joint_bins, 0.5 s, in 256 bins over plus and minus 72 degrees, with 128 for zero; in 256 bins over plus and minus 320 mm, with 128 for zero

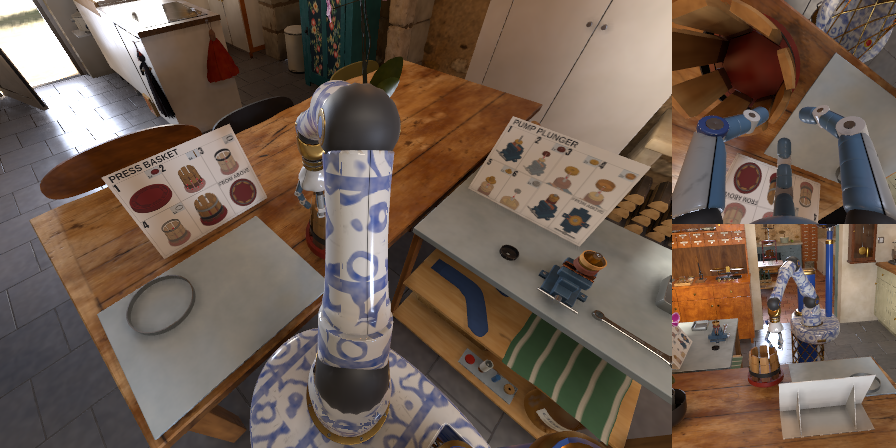R joints 49 28 18 99 -10 54 -117, 444 -272 993, 0 0 -100, -1 100 0, 41, tips 0 -29 147, 24 14 147, -25 15 147. Torso joints 565. Base. Camera -5 96 1586, 46 -46 -76, -70 -71 0

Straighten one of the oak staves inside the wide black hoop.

127 135 126 130 125 119 130 74 128 128 128 128 128 128 128 128 128 128 128 128 128
